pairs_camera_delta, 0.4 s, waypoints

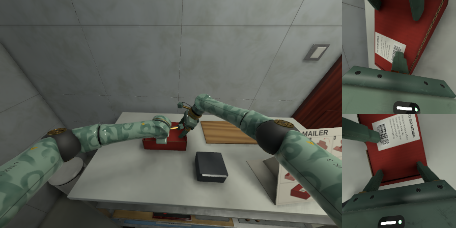R 57 88 663, -46 67 58, 6 -63 77, 92. L -41 111 633, 0 29 96, -4 96 -29, 0. Base. Head 1 38. Camera 1366, 0 -79 -61

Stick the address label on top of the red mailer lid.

R: position x=+0 y=+9 z=+7 rotation rx=-0.1 ry=+0.5 rz=-0.3 | L: position x=+7 y=+2 z=+2 rotation rx=-0.4 ry=+0.2 rz=-0.1 | base forward=+0 left=+0 turn_left=+0.0
